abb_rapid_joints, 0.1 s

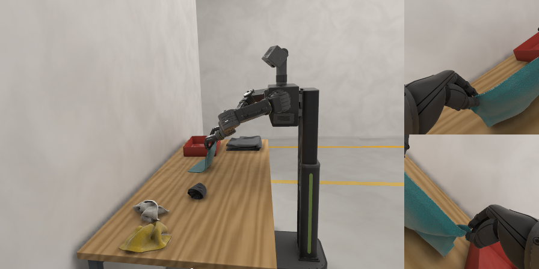R joints 83 59 -117 123 3 -55 98, 510 -193 170, 32 4 -95, 94 12 32, 0, tips 12 36 102, 18 48 106, 3 47 104, -10 43 102, -24 45 92. L joints 78 35 -111 117 7 -66 112, 510 34 170, 29 -23 -93, -95 5 -31, 0, tips 13 -33 106, 19 -45 106, 4 -43 107, -10 -39 102, -23 -40 92. Torso joints 812. Base. Camera 162 1840 676, 20 -95 -22, -98 -20 -6
T_ROB_R: MoveAbsJ [83.3,59.0,-116.8,123.4,3.3,-54.8,97.7], vmax, fine, tool0;
T_ROB_R: g_MoveTo 0.0;
T_ROB_R: Set_thumb [11.5,35.7,102.4];
T_ROB_R: Set_index [17.7,48.5,105.5];
T_ROB_R: Set_middle [3.4,47.2,104.0];
T_ROB_R: Set_ring [-10.1,43.4,102.2];
T_ROB_R: Set_little [-23.7,44.6,92.1];
T_ROB_L: MoveAbsJ [78.3,34.7,-110.8,117.5,6.7,-66.1,111.9], vmax, fine, tool0;
T_ROB_L: g_MoveTo 0.0;
T_ROB_L: Set_thumb [13.0,-32.6,105.8];
T_ROB_L: Set_index [18.7,-44.6,106.0];
T_ROB_L: Set_middle [4.2,-42.9,107.0];
T_ROB_L: Set_ring [-10.1,-38.6,101.8];
T_ROB_L: Set_little [-23.0,-39.8,91.7];
Set_torso [811.7];
Set_base [0.0,0.0,0.0];

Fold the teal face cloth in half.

T_ROB_R: MoveAbsJ [78.6,60.6,-117.3,125.4,-5.7,-56.2,101.8], vmax, fine, tool0;
T_ROB_R: g_MoveTo 0.6;
T_ROB_R: Set_thumb [13.9,44.8,98.8];
T_ROB_R: Set_index [16.7,39.9,102.2];
T_ROB_R: Set_middle [3.7,46.0,103.7];
T_ROB_R: Set_ring [-10.1,43.3,102.2];
T_ROB_R: Set_little [-23.6,45.0,92.1];
T_ROB_L: MoveAbsJ [75.1,34.5,-112.9,119.4,-0.5,-69.6,115.1], vmax, fine, tool0;
T_ROB_L: Set_thumb [14.6,-53.2,98.1];
T_ROB_L: Set_index [17.3,-34.4,102.0];
T_ROB_L: Set_middle [3.8,-35.8,103.5];
T_ROB_L: Set_little [-23.0,-40.5,91.6];
Set_base [0.0,0.2,0.0];
